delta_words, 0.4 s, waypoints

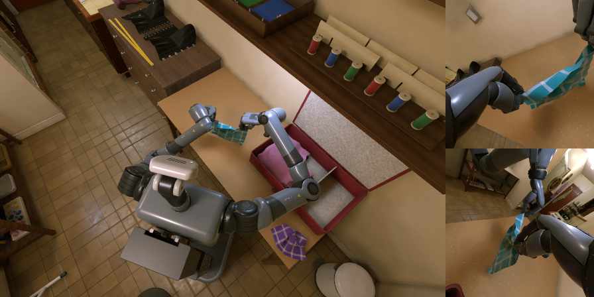R 122 980 646, -14 98 12, -91 -17 37, 0, tips 17 47 123, 24 57 124, 6 44 123, -14 42 56. L -60 992 703, 1 100 -1, -32 -1 -95, 0, tips 17 -47 120, 24 -58 125, 6 -48 121, -14 -43 57. Base. Camera 1218, 0 88 47, 100 0 0

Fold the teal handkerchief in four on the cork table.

R right 8 down 20 away 22 tipaway 1t505531483i499483492m500487491r500500500 L right 7 down 22 away 22t504477487i498520491m500509495r500500500 B500500500
